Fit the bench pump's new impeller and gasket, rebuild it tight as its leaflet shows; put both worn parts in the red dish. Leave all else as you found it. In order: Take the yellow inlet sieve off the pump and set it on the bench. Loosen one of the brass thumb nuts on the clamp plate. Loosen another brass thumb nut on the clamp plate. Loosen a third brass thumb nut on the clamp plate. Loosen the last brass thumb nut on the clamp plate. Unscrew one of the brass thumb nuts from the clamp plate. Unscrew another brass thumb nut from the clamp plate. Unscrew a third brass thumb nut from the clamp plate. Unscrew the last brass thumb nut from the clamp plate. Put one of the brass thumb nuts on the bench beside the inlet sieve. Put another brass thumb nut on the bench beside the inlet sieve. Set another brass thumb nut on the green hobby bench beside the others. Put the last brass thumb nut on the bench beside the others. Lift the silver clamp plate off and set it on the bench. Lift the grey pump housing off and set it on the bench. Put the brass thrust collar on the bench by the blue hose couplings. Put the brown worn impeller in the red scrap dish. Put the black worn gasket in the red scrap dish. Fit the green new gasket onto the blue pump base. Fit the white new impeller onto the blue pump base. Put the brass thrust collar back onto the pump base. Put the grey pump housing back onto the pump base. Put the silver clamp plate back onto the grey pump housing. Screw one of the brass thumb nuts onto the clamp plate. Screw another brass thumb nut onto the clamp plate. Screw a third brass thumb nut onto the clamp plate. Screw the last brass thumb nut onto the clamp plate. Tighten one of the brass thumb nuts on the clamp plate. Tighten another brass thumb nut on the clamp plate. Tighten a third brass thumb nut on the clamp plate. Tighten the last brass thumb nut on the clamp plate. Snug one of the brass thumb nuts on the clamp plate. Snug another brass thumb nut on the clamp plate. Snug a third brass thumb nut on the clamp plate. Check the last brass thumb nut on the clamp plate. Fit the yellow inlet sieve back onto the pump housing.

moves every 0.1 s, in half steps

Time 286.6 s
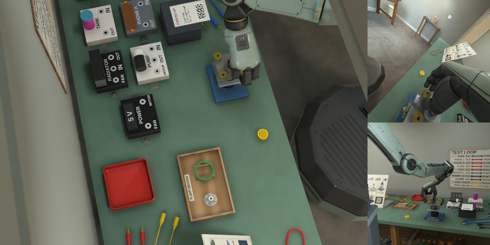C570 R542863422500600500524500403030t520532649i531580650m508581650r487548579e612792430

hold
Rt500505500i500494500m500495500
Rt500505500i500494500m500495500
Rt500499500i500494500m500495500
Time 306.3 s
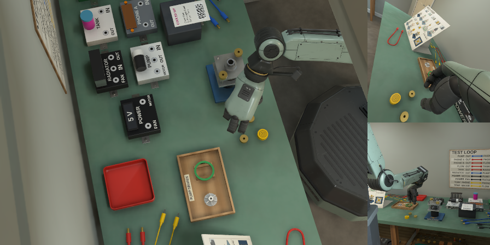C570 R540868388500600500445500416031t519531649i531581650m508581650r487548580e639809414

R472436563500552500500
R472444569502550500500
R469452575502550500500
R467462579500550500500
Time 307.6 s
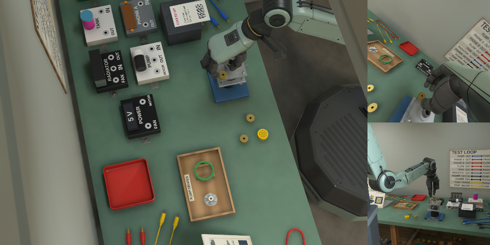C570 R527855419500600500403500476031t519531649i531581650m508581650r487548580e640809419

hold
hold
R500520498
R500538498500502500500
R502538500
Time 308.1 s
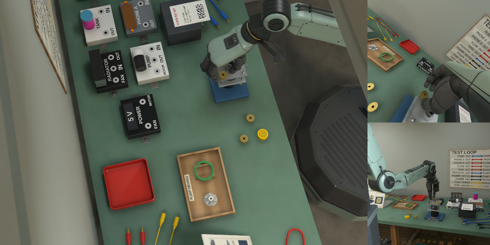C570 R527860419500600500403500476031t519531649i531581650m508581650r487548580e640809418

R500528500500500500500
R500514500
R500504500
hold
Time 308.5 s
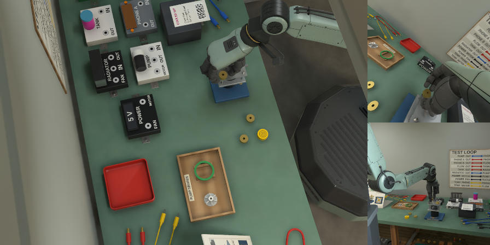C570 R527864419500600500403500476031t519531649i531581650m508581650r487548580e641809418

hold
Rt500502500i500496500m500498500
Rt500506500i500493500m500495500
hold
Rt500505500i500493499m500495500
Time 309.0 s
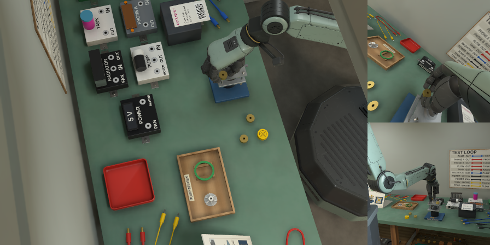C570 R527864419500600500403500476021t519536649i531575651m508577650r487548580e641809418

Rt500505500i500493499m500495500
Rt500500499i500498499m500495500
Rt500500499m500495500
Rt501505499i499497499m500499499
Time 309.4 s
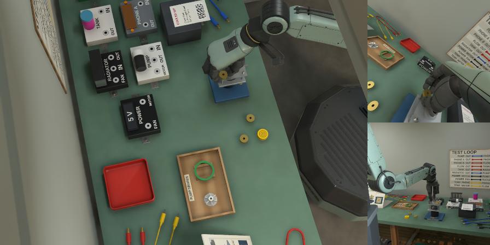C570 R527864419500600500403500476018t519536649i532573650m508572650r487548580e641809418

Rt501510498i499494499m500499499r500500498
Rt501513497i499493498m500498498r500500496
Rm500496498
Rr500500496
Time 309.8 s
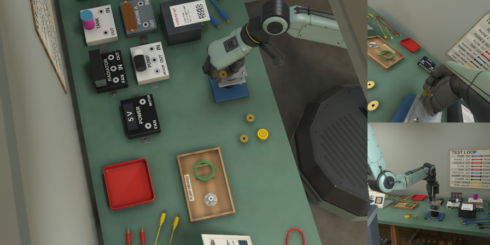C570 R527864419500600500403500476016t519538649i532573650m508573649r487548576e641809418

Rt501510498r500500497
Rr500500497
Rr500501497
hold
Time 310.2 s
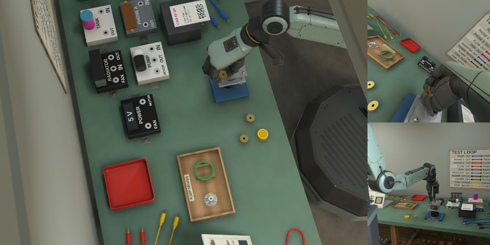C570 R527864419500600500403500476016t519538649i532573650m508573649r487548573e641809418

Rr500501497
hold
Rr500501497
R500498500
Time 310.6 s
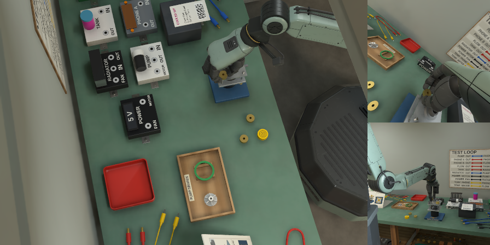C570 R527864419500600500403500476016t519538649i532573650m508573649r487550569e641809418

R500496500
R500494500r500502499
R500492500
R500488500
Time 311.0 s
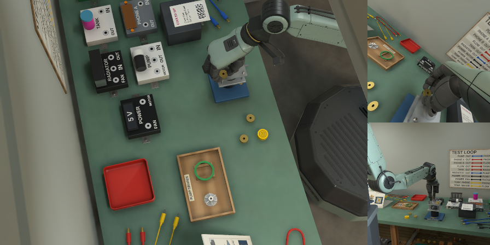C570 R527862419500600500403500476016t519538649i532573650m508573649r487552568e641809418

R500486500
R500482500
R500478500
R500476500
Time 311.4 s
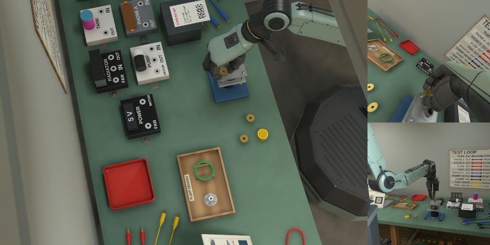C570 R527858419500600500403500477016t519538649i532573650m508573649r487552567e640809418

R500478500
R500486500
hold
hold
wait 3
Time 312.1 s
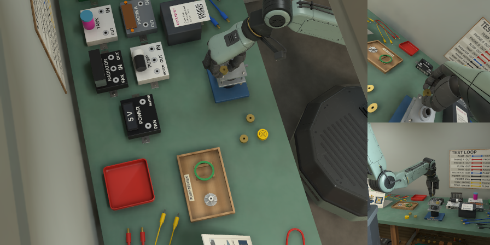C570 R527856419500600500403500476016t519538649i532573650m508573649r487552567e640809418

R504486486
R510474469
R516484446
R523504426
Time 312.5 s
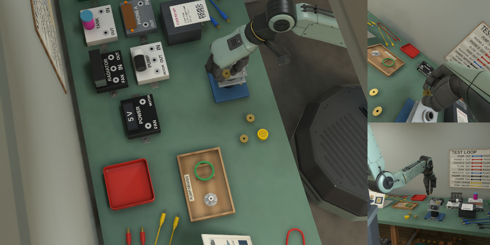C570 R529852412500600500403500477016t519538649i532573650m508573649r487552567e642810416

R525530420
R523552426t502512496i498493498
R517570444t502514496i498492498m500495498
R510574463
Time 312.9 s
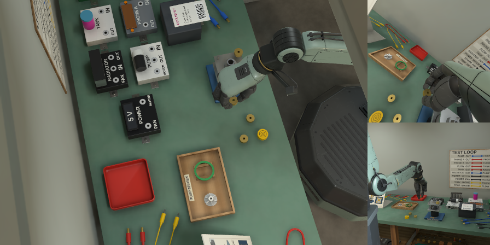C570 R534863396500600500403500477015t519539649i531573650m508573649r487552567e648812412

R507566479i498491497
R505552489
R502536496
R500526500
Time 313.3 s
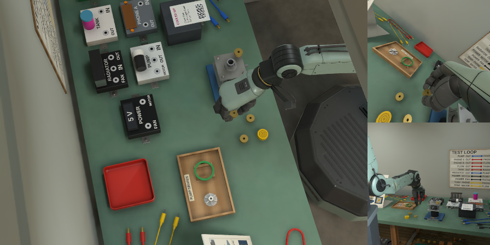C570 R535875393500600500403500476015t519539649i531573650m508572649r487552567e649812412

R500524500
R500524500
R500524500
R500524500
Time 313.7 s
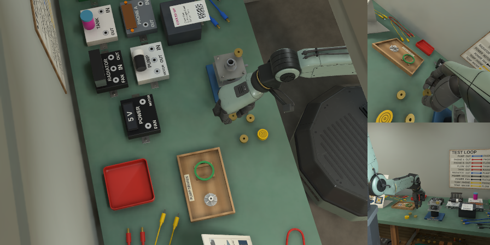C570 R535881393500600500403500476015t519539649i531573650m508572649r487552567e648812412

R502524500
R502524500
R500522500
R500524500
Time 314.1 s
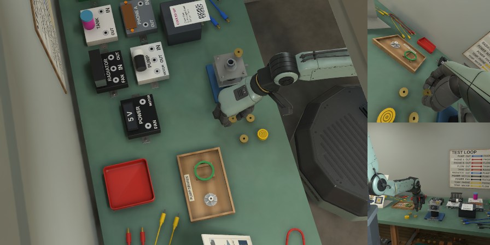C570 R535886393500600500403500476015t519539649i531573650m508572649r487552568e647811411

R498522500
R500522500
R500522500
R502522500
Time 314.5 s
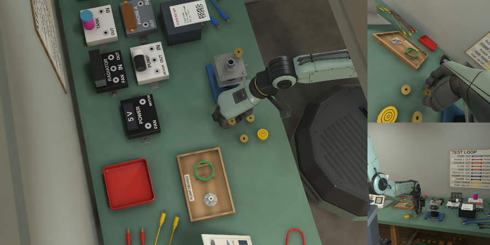C570 R535891393500600500403500476015t519539649i531573650m508572649r487552567e646811411

R500512500
hold
hold
hold
Rt500507498i499496499m500497499
